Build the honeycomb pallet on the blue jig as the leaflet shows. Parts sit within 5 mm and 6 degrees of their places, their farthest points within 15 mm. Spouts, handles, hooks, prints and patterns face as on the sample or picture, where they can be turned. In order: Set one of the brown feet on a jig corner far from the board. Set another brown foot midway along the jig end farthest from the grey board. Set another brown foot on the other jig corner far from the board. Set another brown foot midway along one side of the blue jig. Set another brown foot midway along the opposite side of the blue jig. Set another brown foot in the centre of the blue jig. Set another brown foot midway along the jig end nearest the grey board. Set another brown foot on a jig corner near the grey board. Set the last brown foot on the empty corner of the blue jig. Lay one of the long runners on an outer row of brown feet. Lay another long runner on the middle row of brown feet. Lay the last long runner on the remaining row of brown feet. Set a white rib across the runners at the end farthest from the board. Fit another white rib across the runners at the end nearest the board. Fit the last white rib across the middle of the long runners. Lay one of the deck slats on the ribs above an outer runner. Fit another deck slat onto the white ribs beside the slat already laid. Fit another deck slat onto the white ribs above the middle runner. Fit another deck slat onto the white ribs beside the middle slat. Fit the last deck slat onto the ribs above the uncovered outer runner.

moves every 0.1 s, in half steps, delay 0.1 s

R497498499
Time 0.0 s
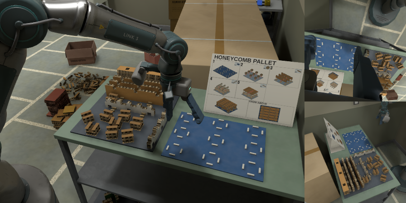C535 R509637420500600500410500543090e427537387

E510510
E533535
E563566
E586590
E591596
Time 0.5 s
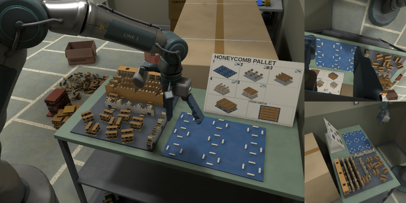C535 R509637420500600500410500543090e427537387

E576580
E547549
hold
hold
hold
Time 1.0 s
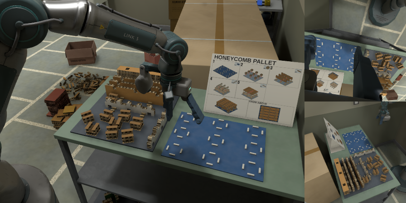C535 R509637420500600500410500543090e427537387

hold
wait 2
B500499501
B501497506
R497496499 B502492515
B503487525
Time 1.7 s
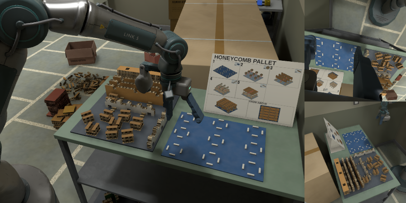C535 R509637421500600500409500542090e428537388

B504482534
B506477542
B507473551
B508469558
B509466564
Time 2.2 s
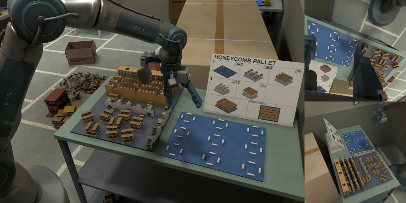C535 R510637440500600500404500527090e434537393

B510463570
B511460575
B512458578
B513457580
B513457581
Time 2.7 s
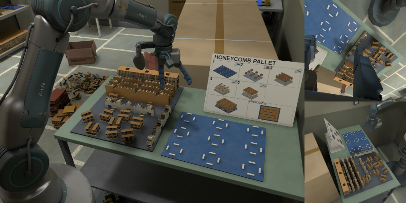C535 R505637472500600500400500500090e444537406

B513457581
B512458580
B512459578
B511461575
B510463570
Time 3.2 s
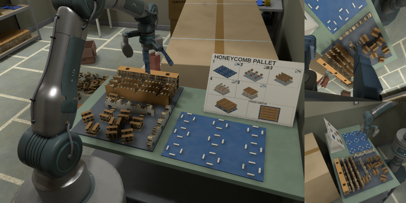C535 R489637505500600500404500470090e450537424

B509466564
B509469558
B507473551
B506477543
B505482534
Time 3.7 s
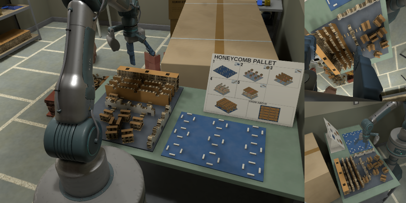C535 R471637525500600500413500450090e451537438

B503486525
B501491516
hold
hold
hold
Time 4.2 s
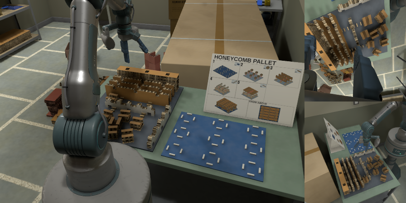C535 R465637530500600500417500444090e451537443

hold
hold
R493510493500496500500
R480524487500494500496
R465548481500488500500
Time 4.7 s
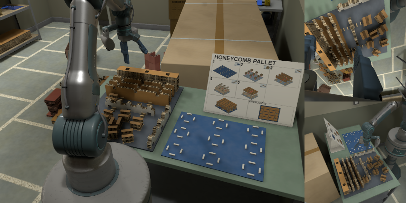C535 R465638530500600500417500444090e451537443

R454566475500484500492
R447578471500480500500
R445582469502480501497
R444584467502480501500
R445584468501480501496
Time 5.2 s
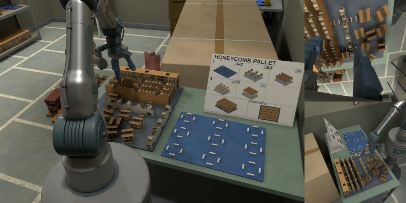C535 R451659523500600500428500430079e447538446

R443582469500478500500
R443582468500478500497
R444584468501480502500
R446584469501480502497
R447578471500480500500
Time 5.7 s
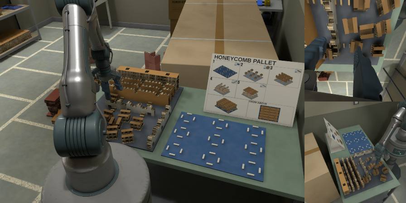C535 R436683516500600500443500418069e440544454

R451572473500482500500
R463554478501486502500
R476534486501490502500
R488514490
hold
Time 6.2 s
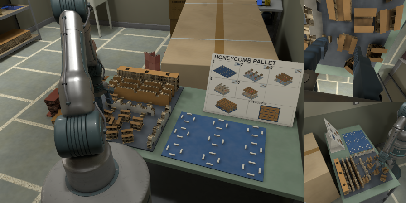C535 R426698511500600500455500411069e433552462

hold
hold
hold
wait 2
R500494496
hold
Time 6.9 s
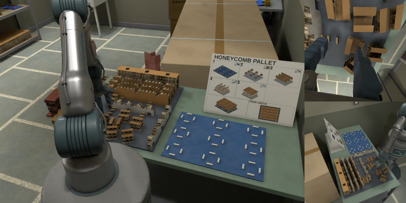C535 R426699510500600500455500411069e433553462

hold
R499498498
hold
R495498491
R487498479
R481498471502498499500
R478498471
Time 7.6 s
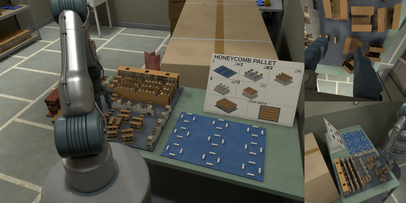C535 R425698508500600500455500411069e432552461

R484498477
hold
R498498496
hold
hold
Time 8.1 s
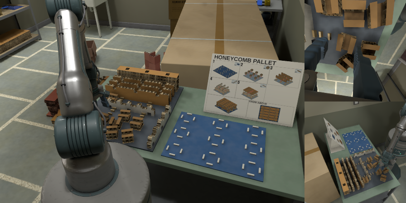C535 R422698504500600501456501410069e430550459

R500502496
R501510497
R499524498
R499532498
R500534500
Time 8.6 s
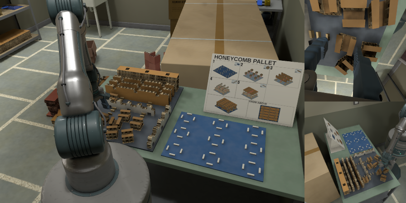C535 R422702504500600500456500410069e429553461

R503530501
R503520501
R500510500
hold
hold
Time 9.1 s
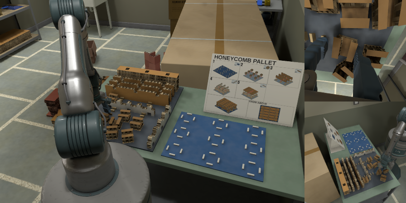C535 R422709505500600500456500410069e429558466

R501498497500500500480
hold
hold
hold
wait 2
R499488498500500500493
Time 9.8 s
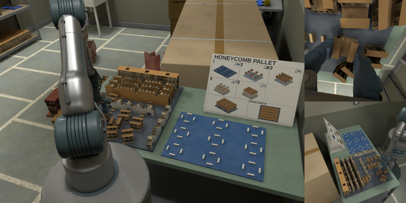C535 R422709505500600500456500410054e429558466

R501478497500500500504
R507458496
R520442495
R547442490
R573454486
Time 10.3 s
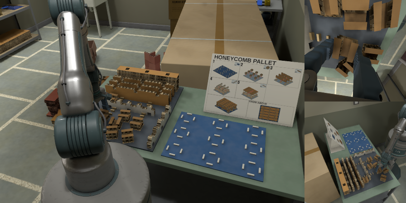C535 R424701505500600500456500410053e431552461

R592470483500498500500
R602482481
R606486480
R607488477
R608490479
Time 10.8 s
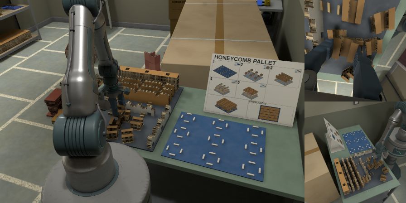C535 R446694501499600501457500410053e447546455

R607490482499498498500
R607490482
R608490480
R607490478501498497500
R608490480
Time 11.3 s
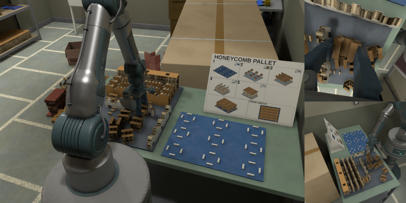C535 R475692496499600500458500409053e464545451

R608492481
R608494481
R607498479
R607502479498498496500
R606508482
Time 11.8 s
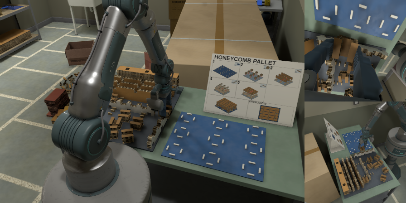C535 R507690491499600501458500409053e479547446

R606510483
R607510480
R607510479502498499500
R605510479
R605512480
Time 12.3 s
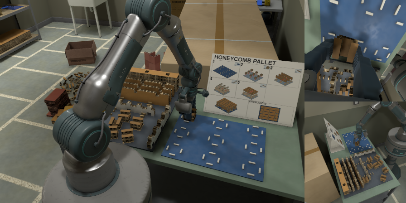C535 R536693486500600500460500408053e495554443

R605510480
R607510480499498498500
R607510480
R607512480
R605512481
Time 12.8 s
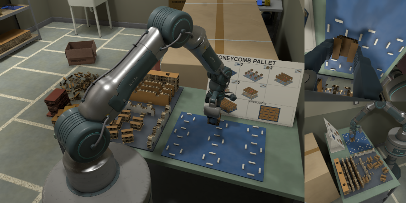C535 R565696481499600500461499408053e511567439

R605510482501498497500
R605510482
R604510480
R601512482
R595514484
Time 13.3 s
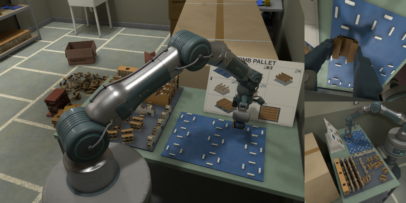C535 R594700476499600500462500407053e525585435

R573516487501498497500
R546520492
R520516496
R504512499
hold
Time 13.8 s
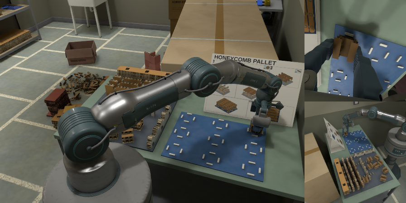C535 R612705473500600500463500407053e532606433

hold
hold
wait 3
R496498500
hold
R496496500
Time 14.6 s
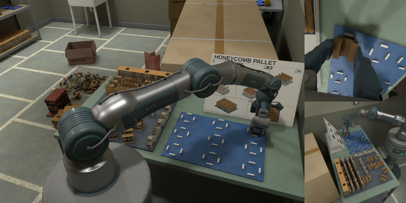C535 R612706474500600500463500407053e532606433

hold
hold
R497500499
R498504501
R498510501
